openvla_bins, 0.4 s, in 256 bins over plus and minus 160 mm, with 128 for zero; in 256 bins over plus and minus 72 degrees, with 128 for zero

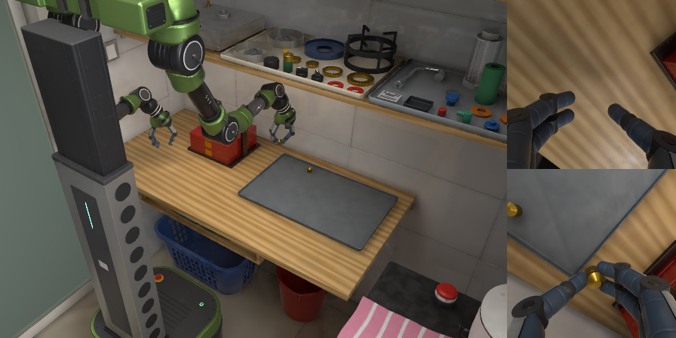R 115 -122 1969, -13 81 57, -98 0 -22, 9, tips 0 -12 144, 12 14 146, -12 15 146. L -390 -115 2010, 0 81 59, 99 -8 10, 38, tips 0 28 146, 12 -27 146, -12 -27 147. Base. Camera 1183, -1 -81 -59

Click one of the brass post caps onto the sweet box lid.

64 82 126 128 150 144 0 128 128 128 128 128 128 128 128 128 128 128 128 128 128 128 76 128 128 128 128 128 128 128 128 128 128 128 128
